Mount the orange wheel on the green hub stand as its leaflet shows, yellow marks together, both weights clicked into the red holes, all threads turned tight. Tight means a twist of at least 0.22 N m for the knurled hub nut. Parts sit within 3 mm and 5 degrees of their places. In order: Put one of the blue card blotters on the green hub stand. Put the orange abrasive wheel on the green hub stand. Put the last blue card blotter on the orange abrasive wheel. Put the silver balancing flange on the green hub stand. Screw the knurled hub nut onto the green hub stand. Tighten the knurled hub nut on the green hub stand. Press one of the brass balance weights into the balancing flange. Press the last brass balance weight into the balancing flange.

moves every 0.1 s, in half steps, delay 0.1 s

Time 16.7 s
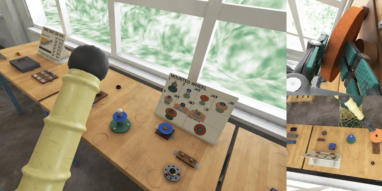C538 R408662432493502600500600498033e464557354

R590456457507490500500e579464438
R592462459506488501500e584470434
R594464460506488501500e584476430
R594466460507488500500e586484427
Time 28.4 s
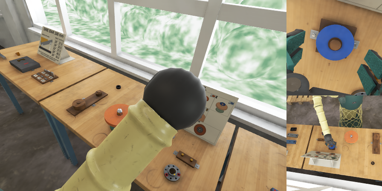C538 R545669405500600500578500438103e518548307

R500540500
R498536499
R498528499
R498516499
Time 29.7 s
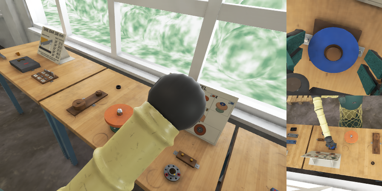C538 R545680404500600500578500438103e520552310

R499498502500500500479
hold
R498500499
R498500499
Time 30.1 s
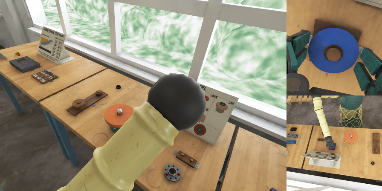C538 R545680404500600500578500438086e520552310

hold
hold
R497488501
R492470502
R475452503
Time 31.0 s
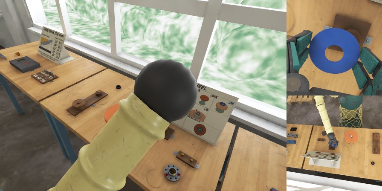C538 R533667406500600501578500438086e513544308

R412448513e454464497
R406450514e451464500
R404452513e450466501
R402456514e448468503
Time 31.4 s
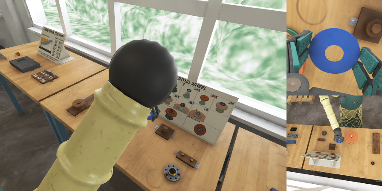C538 R514656409500600500578500438086e503536308

R403460515e449472506
R401468516e450476509
R401474516e449480510
R406488514e452486517
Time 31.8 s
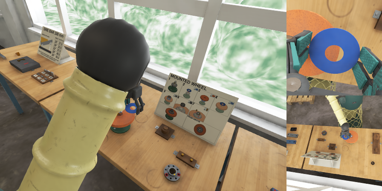C538 R492648412501600500578500438086e491529309

R417508512e460494522
R441526508e475502525
R466536505
R489528503
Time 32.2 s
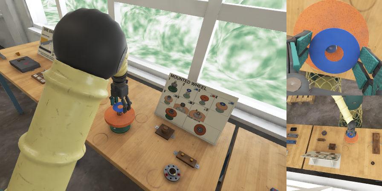C538 R476650414501600500578500438086e481527313

R497512501
hold
hold
hold
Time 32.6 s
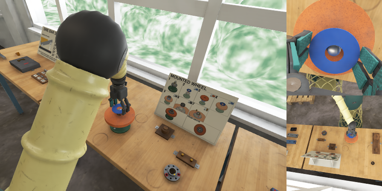C538 R475653414500600500578500438086e481528315

R500502500500500504500
R500506500502500508500
R502512501
R500518500
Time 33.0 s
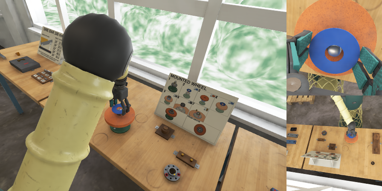C538 R476654414496600501578503438086e483529315

R497520501
R497522501
R501522498
R501524498
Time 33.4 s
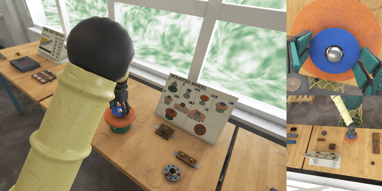C538 R475658415496600501578503438086e484531317

R500522500
R497518501
R498510499
hold
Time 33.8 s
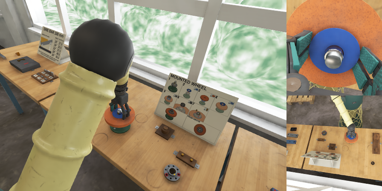C538 R476662415497600501578503438086e484532319

hold
R500506500500502504518
hold
hold
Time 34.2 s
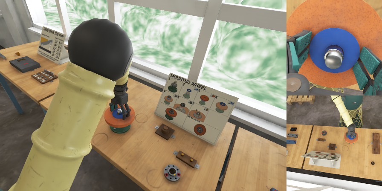C538 R476663414497600501578503437095e483532319

hold
R498482499500500500500
R502458497
R514444485e511480460
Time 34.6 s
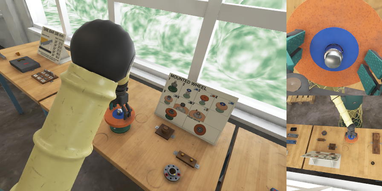C538 R476661414496600501578504437104e484532319

R529446469e521480447
R549460448e528478437
R565476434e536482431
R571492424498500499500e541486431
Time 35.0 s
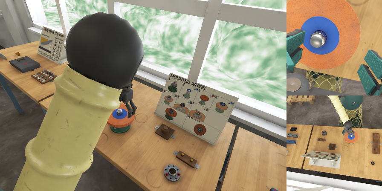C538 R484651406496600501578504437104e488527308

R576504420499500497500e541492431
R579512420
R578518421
R575522422497500498500
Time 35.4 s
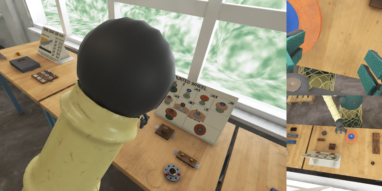C538 R500652389497600502578504437104e497525292

R575526422498500496500e534504446
R574528424e537508445
R574530424e535510449
R574532424498500496500e532510449
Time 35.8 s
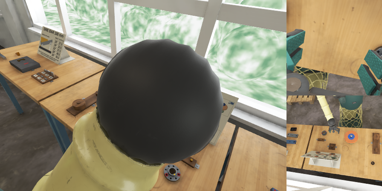C538 R517658372498600501578503437104e506526279

R573534425e530512453
R571538424e530514455
R571542424e531516458
R571542429e529518461
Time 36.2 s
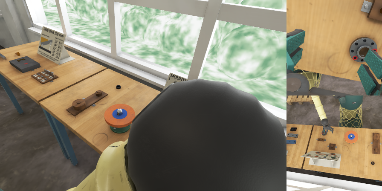C538 R533666356499600501578502438104e514530268

R565544434e527520468
R550542446498500496500e523518479
R533534466e516512493
R516520482e508506503
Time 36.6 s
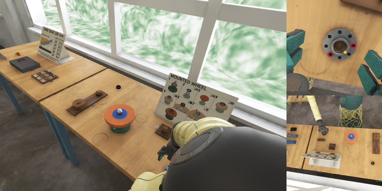C538 R545675343499600500578501438104e521534260

R504508493e500500504
Re497498505
R500498500
hold
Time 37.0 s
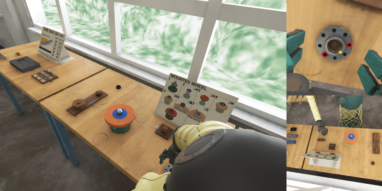C538 R547677341500600500578500438104e522535260

hold
hold
R497498501
hold
hold
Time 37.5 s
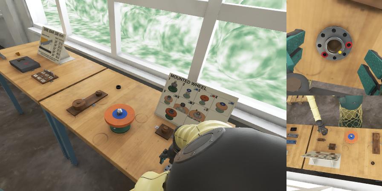C538 R547677341500600500578500437104e522535260

hold
R500520500
R500542500
R500550500
R500542500
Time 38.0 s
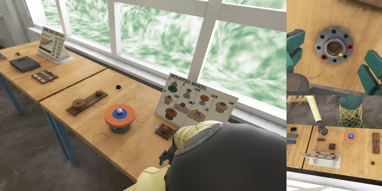C538 R547682341500600500578500438104e523537263

R498524499
hold
hold
hold
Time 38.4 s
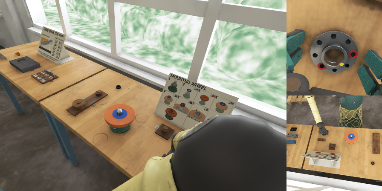C538 R547688341500600500578500437104e525539267

R500500500500500500466
hold
hold
R497498501
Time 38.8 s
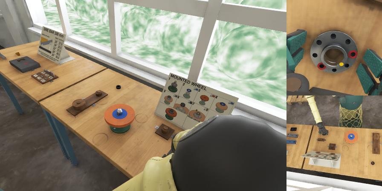C538 R547688341500600500578500437092e525539267

hold
hold
R497494501
R494476506500502500500
R486454515500506500500e482482487
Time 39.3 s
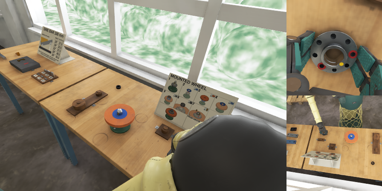C538 R547688341500600500578500437078e524538267

R465442533500512500500e469472500
R448438550500516500500e456466522
R439440563500522500500e448464538
R433444569500526500500e445466546
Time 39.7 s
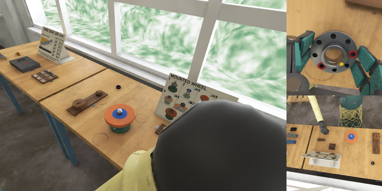C538 R540677348500600500573500431078e518533268

R430448570500530500500e442468551
R429452571502532501500
R428454573502532501500
R428456573500534500500
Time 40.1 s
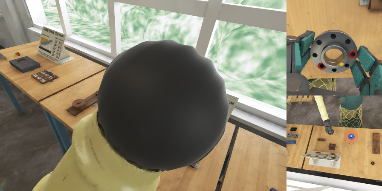C538 R526666363500600500556500417078e504525279

R427458575500536500500e430480555
R427460575502536501500e435484551
R427462575502536501500e431486554
R426464574502536501500e428490554
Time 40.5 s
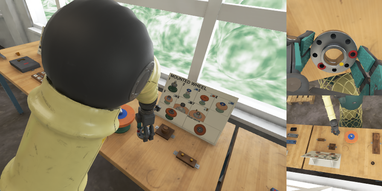C538 R510657379500600500532499405078e489520292

R424466575502534501500e427494553
R426468576500532500500e428498551
R426472576500530500500e431504554
R425478578502528501500e432506552
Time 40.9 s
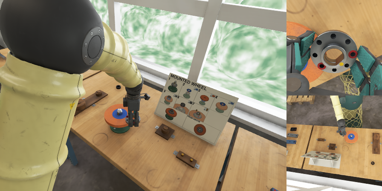C538 R494650395500600499507499400078e472519304

R427486575502524501500e438510553
R435498566500520500500e448516550
R455510545502514501500
R475518525503508499500
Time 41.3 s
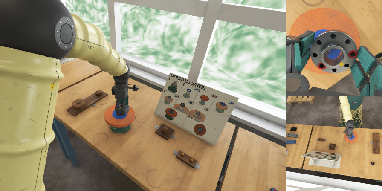C538 R478648411500600499488499401078e458521316

R492510509
hold
hold
hold
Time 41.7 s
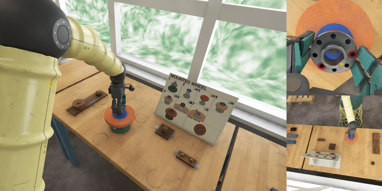C538 R475651414500600500485500401078e456523319

hold
hold
R500498500
R503502499
R501508498
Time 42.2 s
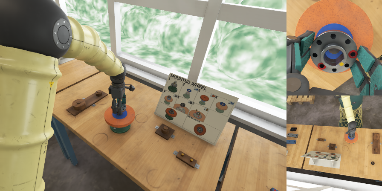C538 R475651414500600500485500401078e456523319

R500512500
R498516499
R498516499
R498516499
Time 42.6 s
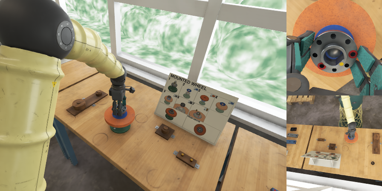C538 R475655414500600500485500401078e456524321

R500514500
R500516500
R498518499
R498518499
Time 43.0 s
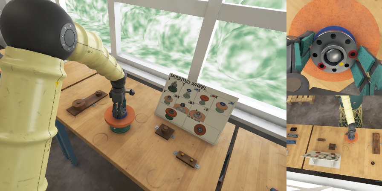C538 R476659414500600500485500401078e456525323

R500512500
R500504500
hold
hold
R500502500500500500525
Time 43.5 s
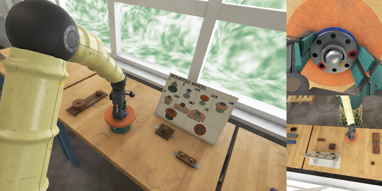C538 R476661414500600500485500401078e457527324

hold
hold
hold
R498498499
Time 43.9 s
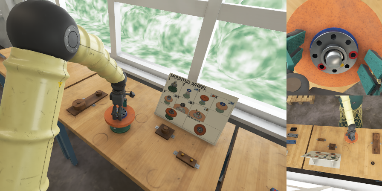C538 R476662414500600500485500401103e457527325

hold
R498488499
R500468500
R500446500e503482473
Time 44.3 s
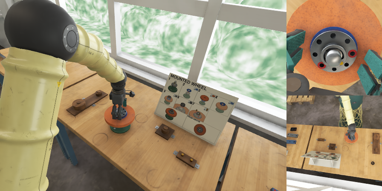C538 R476660414500600500485500401103e456526324

R498434499
R500438500
R500448500
R500464500
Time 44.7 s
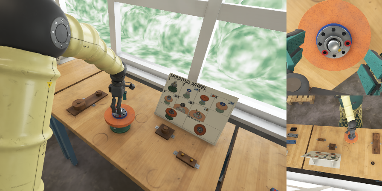C538 R475647414500600500485500401103e456522318

R500484500
hold
hold
hold
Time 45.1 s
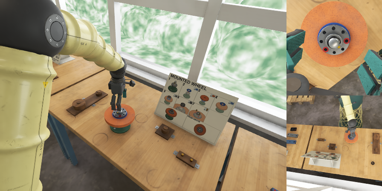C538 R476643414500600500485500401103e455521316

B502500500
B510500500
B524500500
B537500501
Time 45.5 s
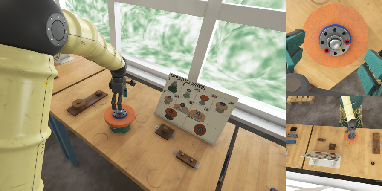C538 R477643416500600501484501401103e456521317

B544500503
B544500503
B536500502
B521500501
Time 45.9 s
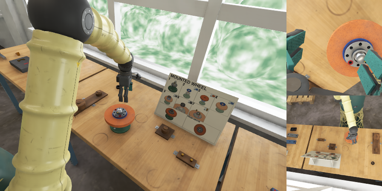C538 R484644434500600500484500401103e462521334

hold
hold
hold
hold
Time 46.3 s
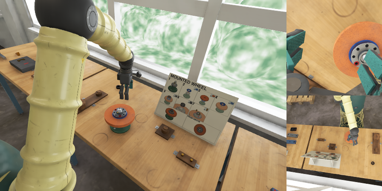C538 R483643437500600500485500401103e463521339

hold
hold
hold
hold
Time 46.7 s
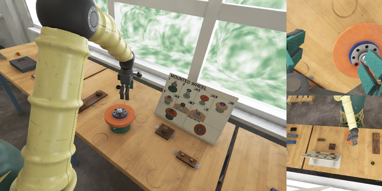C538 R484643437500600500485500401103e464521339

hold
R494498517500490500497
R487496536500478500500
R482510559500462500500
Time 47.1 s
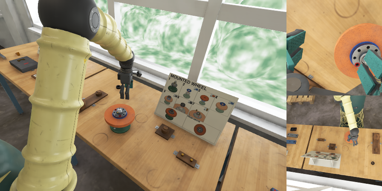C538 R483643439500600500490500401101e464521339

R476522577500446500500
R474532587500430500500
R472536591500420500500
R473536585502416501500e552566563
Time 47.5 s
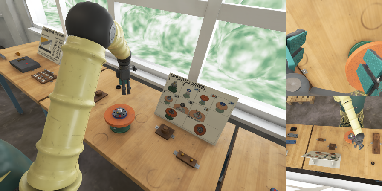C538 R478648456500600499534499406100e470530351

R473536580502414501500e553568559
R476534577502414501500
R477536575502414501500
R475536574502414501500
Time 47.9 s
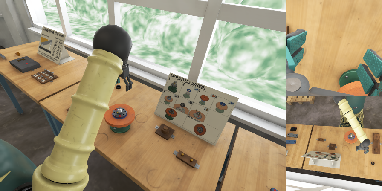C538 R473656474500600499584500446100e480545365

R475536574502414501500
R476536577502414501500
R474538578503414499500e506590558
R472540582503416499500
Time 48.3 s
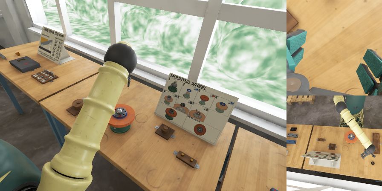C538 R468663490500600499600500508100e484563378

R470544585502416501500
R473544585502426501500
R473542580503438499500
R479530560503458499500
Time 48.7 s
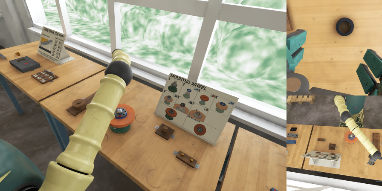C538 R463673509500600499578501562100e480586391

R484520540503476499500
R492508521503490499500
hold
hold
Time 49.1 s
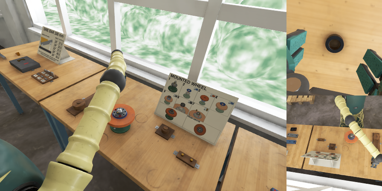C538 R460676516500600499567501574100e472600398

R498500499
R500500500
hold
R500508500500500500460
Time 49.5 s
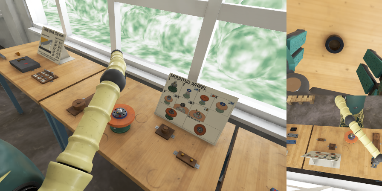C538 R460676516500600500567500574100e472599398

R497528501
R496542502
R498542503
R499528502
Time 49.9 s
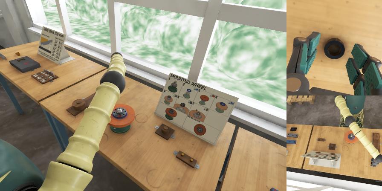C538 R459683516500600500567501574060e471602399

R498512499
hold
R500500500
hold
